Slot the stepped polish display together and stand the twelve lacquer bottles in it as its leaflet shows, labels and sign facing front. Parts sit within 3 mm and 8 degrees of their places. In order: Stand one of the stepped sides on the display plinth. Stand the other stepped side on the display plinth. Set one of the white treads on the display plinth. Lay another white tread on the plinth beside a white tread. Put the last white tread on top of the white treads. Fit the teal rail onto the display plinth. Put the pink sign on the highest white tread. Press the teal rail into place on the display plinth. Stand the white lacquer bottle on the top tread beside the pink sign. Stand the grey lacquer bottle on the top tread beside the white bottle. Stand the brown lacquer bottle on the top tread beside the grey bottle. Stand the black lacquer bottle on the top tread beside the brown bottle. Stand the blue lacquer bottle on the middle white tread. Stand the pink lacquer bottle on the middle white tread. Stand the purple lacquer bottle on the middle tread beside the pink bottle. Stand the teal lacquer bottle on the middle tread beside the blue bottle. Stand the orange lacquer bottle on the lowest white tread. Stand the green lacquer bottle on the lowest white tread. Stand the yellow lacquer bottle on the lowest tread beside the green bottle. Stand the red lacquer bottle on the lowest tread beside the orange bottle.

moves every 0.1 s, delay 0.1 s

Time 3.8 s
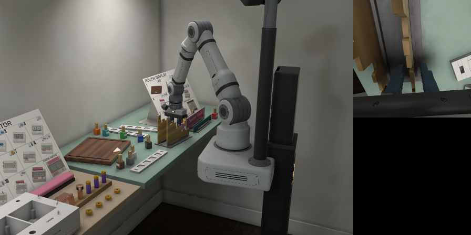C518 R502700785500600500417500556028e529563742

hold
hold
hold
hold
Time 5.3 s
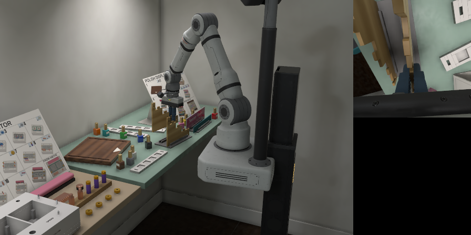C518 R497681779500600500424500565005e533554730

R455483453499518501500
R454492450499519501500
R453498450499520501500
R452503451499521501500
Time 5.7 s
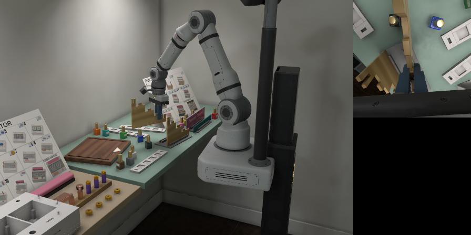C518 R479674760499600500443500582005e529550718

R451506451499522502500
R451507451499522502500
R452508450499522501500
R452509450499521501500
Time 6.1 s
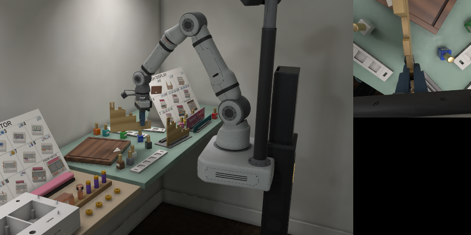C518 R459676741498600500470500595005e520552710

R452509451500521502500
R451509451500520502500
R451509451500519502500
R451510451499517501500
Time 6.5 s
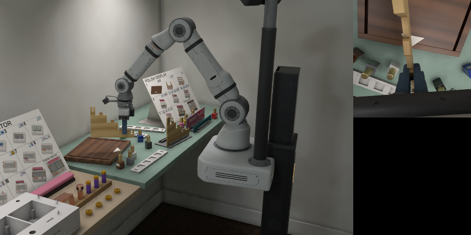C518 R440680721497600501498499600005e509556703

R453512452499516501500
R457518456500514501500
R464524463500511501500
R477525477500506501500
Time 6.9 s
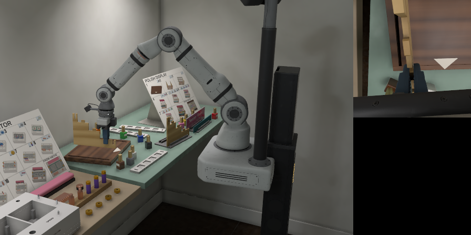C518 R422686702496600502520499598005e496565694

R490521490
R498511498
R500504500500500501500
hold
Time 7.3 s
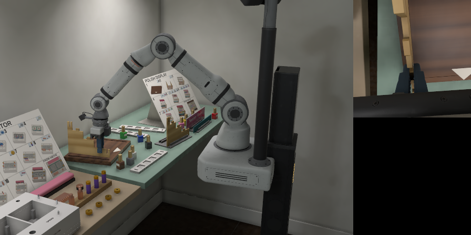C518 R417693698496600501523500597005e489572691

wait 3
R499501500
R497502500
R497504500
R499504500
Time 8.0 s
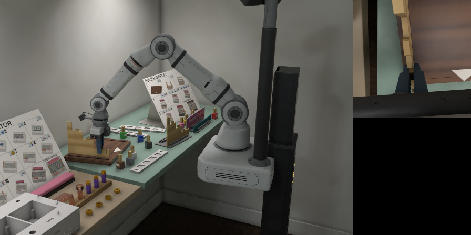C518 R417693698495600502523500597005e489572691

R500505500
R501506500
hold
hold
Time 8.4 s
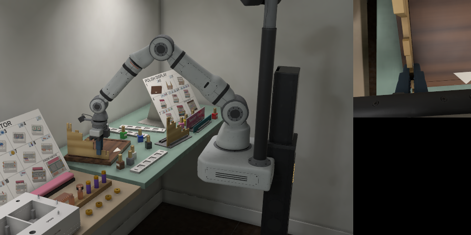C518 R416695698495600502523500597005e488574691

R500499500
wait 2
R502500500
R503500500
R503500500
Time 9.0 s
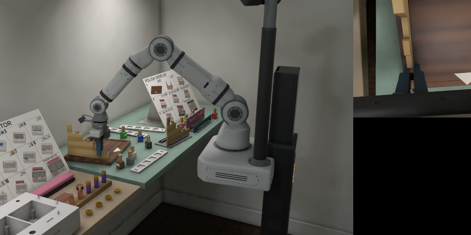C518 R417696698495600502523500597005e488574691

R501501500500500499500
R501503500499500497500
R500504500499500496500
R500505500
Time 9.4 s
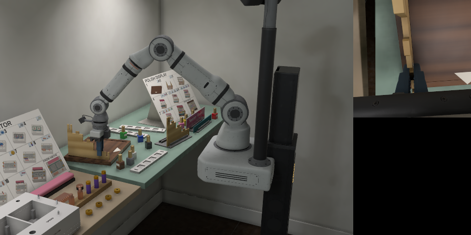C518 R417696698496600501523500597005e487574691

R500505500
hold
hold
hold
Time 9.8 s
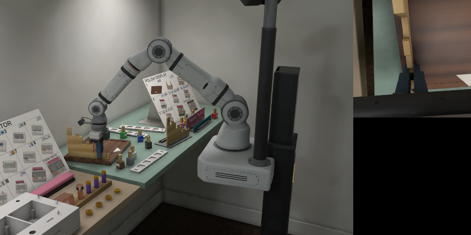C518 R417698698499600501523500597005e486576692

R500499500500500500523
hold
hold
hold
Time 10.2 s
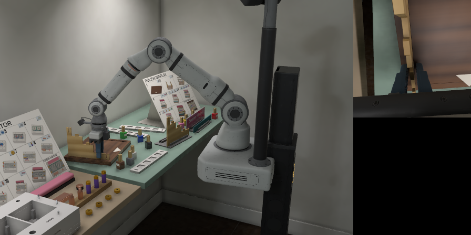C518 R417698698499600501523500597019e486576692

hold
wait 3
R501493500
R501484500
R502473503500499500500
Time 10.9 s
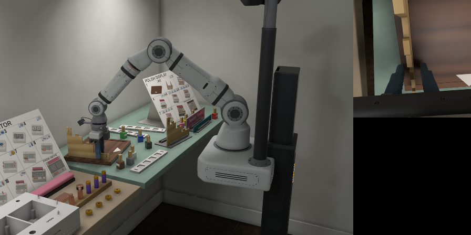C518 R417698698499600501523500597028e486576692

R506468508500497500500
R515470522500494500500
R526477537500491500500
R533486548500488500500
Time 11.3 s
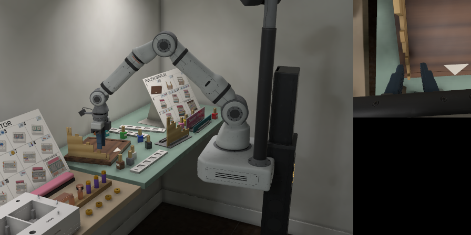C518 R419686701499600501519500598028e492569693

R536491552500485499500
R538495552500483499500
R540496551500482499500
R541497550500481500500
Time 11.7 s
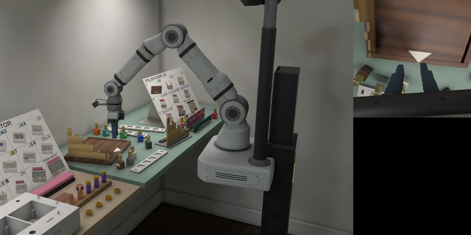C518 R434682721499600500500500600028e502562703

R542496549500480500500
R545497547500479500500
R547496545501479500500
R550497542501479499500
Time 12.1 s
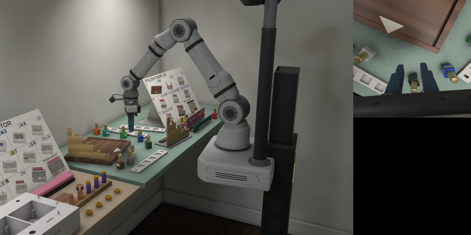C518 R451681741499600499473501596028e511557712

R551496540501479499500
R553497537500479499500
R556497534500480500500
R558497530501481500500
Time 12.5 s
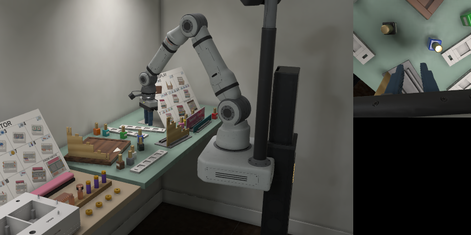C518 R471679758500600499446500584028e522553718

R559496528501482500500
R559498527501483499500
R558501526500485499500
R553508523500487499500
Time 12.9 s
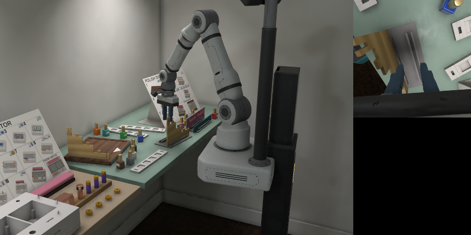C518 R495678769499600500427500568028e535549722

R545514520500490500500
R528518513501494499500
R513517506
R502511501
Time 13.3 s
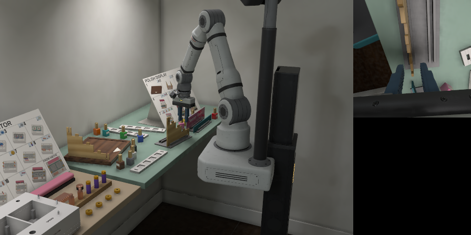C518 R513683777500600500418500557028e541550728

R500504500500500500500
hold
hold
hold
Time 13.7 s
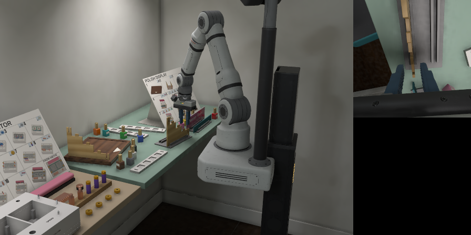C518 R514686778500600500417500556028e540551730

R499506500
R500514500
R500525500
R500531500
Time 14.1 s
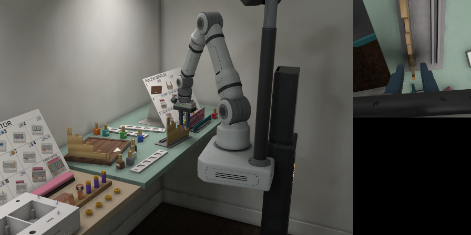C518 R514689778500600500417500556028e539553731

R499527499
R499519499
R500509500
R501503500
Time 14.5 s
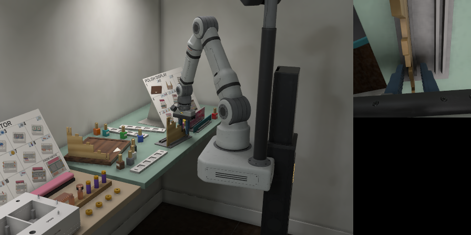C518 R514699777500600500417500556028e535558738

hold
hold
hold
R500500500500500500472
hold
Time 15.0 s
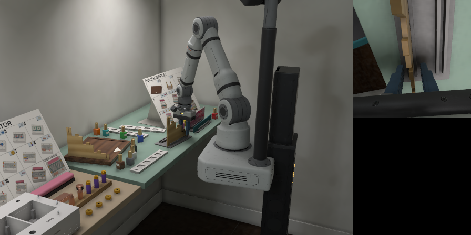C518 R514700777500600500417500556028e535559739

hold
hold
hold
hold
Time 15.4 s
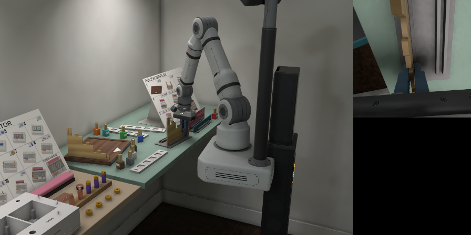C518 R514700777500600500417500556006e535559739

hold
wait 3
R500492500
R499482500500501500500
R493468498500504500500
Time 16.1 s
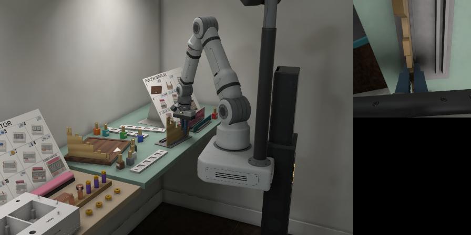C518 R514698778500600500417500556005e535558738

R484459495500509501500
R469458491499514501500
R456464487499518501500
R444474484499522500500
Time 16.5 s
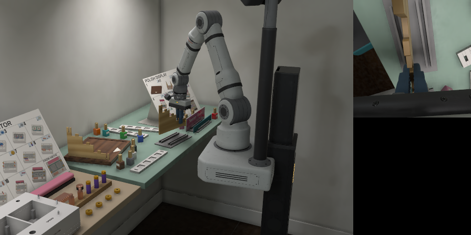C518 R505682775499600500426499568005e538551728

R439481482499525501500
R436487481499526501500
R435492481499527502500
R434496481499528502500
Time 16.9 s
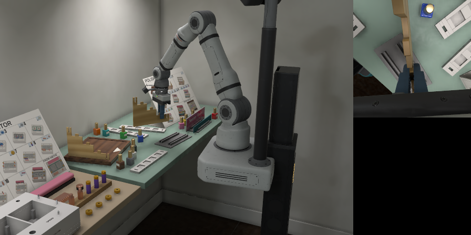C518 R481675768499600500454500589005e530551721

R434498482499528502500
R435501482500527502500
R435505482500526502500
R437513482500525502500
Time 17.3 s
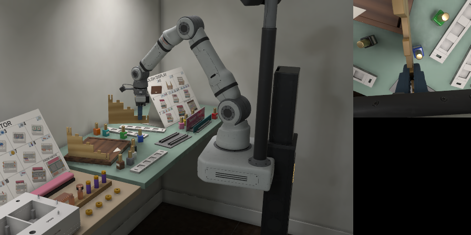C518 R454675760497600500490499600005e517556719

R441521484500522502500
R454531487500518502500
R468537491500513501500
R484534496500508501500
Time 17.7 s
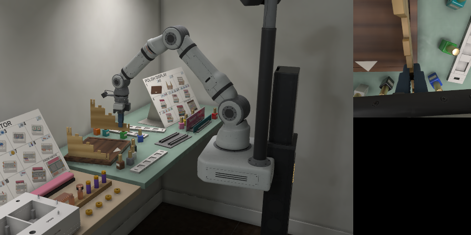C518 R433684754496600501519499598005e502567719

R493525499
R499512500
R501504501
hold
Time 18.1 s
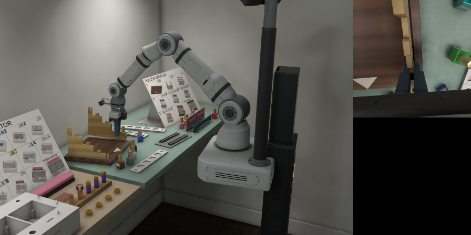C518 R430693753495600502523500597005e496574720

hold
hold
R500501500500499500500
R500502501500498500500
R500502501500499501500
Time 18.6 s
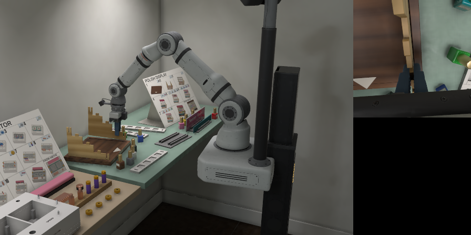C518 R430693754495600502523500597005e496574720

R501501500500501501500
R501501500
R500502500
R499505500
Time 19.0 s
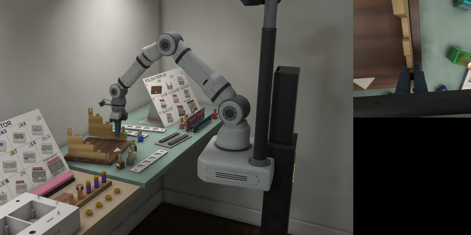C518 R430694754495600501523500597005e496574720

R500506500
hold
hold
hold
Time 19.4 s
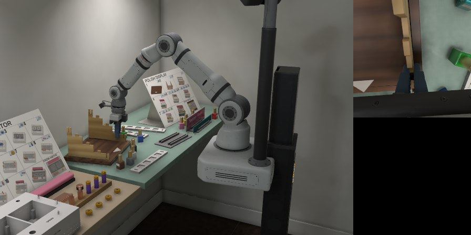C518 R430696754495600501523500597005e495575721

R502501499
R503502499
R503502499500500499500
R501502500
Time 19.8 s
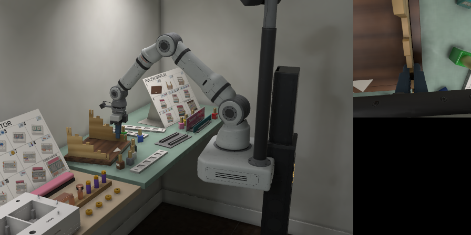C518 R431696754495600501523500597005e495575721

R500503500499500497500
R500503500499500497500
R499504500
R499504500500500499500
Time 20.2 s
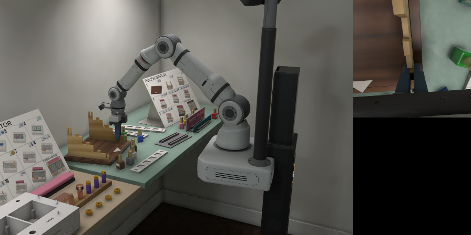C518 R431698754498600500523500597005e494577721

hold
hold
hold
R500500500500500501523
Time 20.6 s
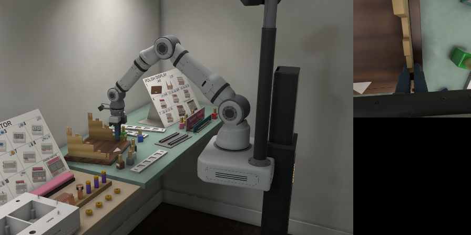C518 R430698754499600501523500597005e493578722

hold
hold
R500500500500500500500
hold
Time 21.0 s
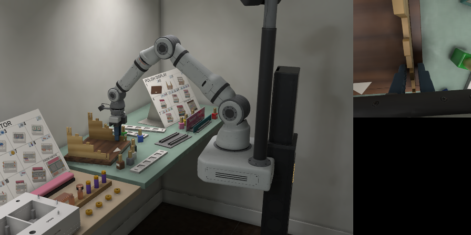C518 R430699754499600500523500597024e493578722

hold
hold
hold
hold
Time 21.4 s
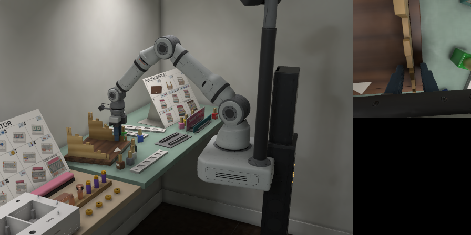C518 R430699754499600500523500597028e493578722

hold
hold
R501493500
R501484500500499500538
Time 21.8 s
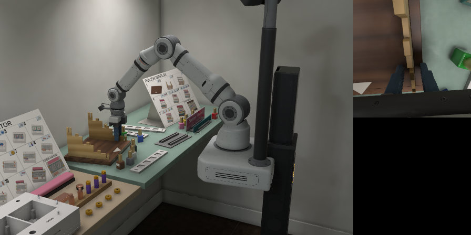C518 R430699754499600500523500597028e493578722

R503473498500497500500
R508469494500494500500
R522473483500486500500
R536481472500476500500
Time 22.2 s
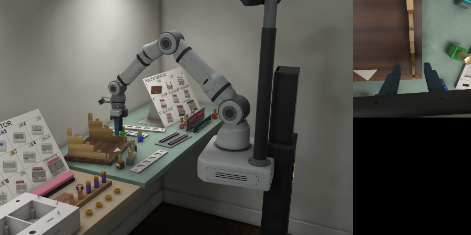C518 R432688752499600501517500599045e497572719

R546490464500466500500
R550497461500460499500
R552502459500456499500
R553503459500454499500
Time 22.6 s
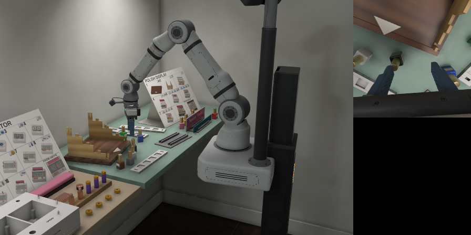C518 R451685738499600500469499595066e508560712

R553504459500455499500
R551507460500458499500
R545513464500466499500
R538519471500474500500
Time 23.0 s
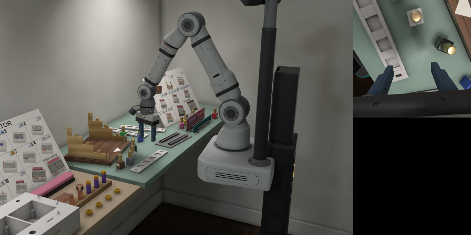C518 R471687721500600501421499561066e518551704

R524520482499485500500
R511518492
R502511498
hold
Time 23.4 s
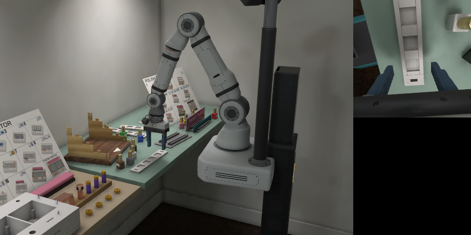C518 R480695715500600500411500545066e517551702

R500500500
hold
hold
R499505500
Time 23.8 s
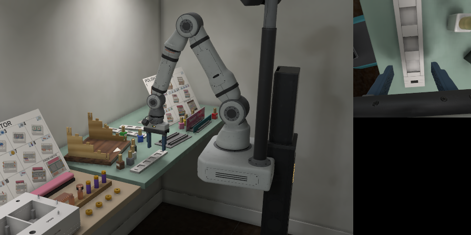C518 R480695715500600500411500545066e516552702

R499510499
R498519499
R498523499
R499521499
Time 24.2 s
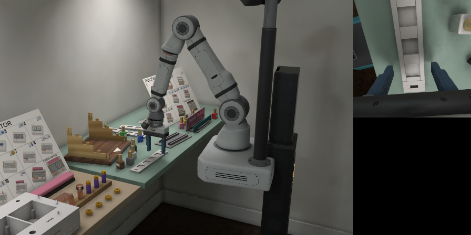C518 R479701714500600500411500546066e512554703

R500514500501500500500
R500507500
hold
R500500500
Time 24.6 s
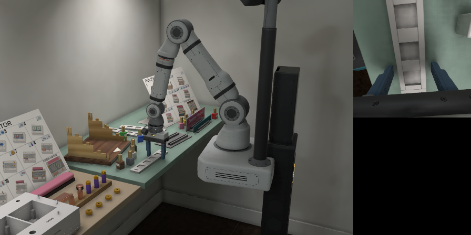C518 R479706714500600500411500546066e506559705

hold
hold
R500500500500500500472
hold
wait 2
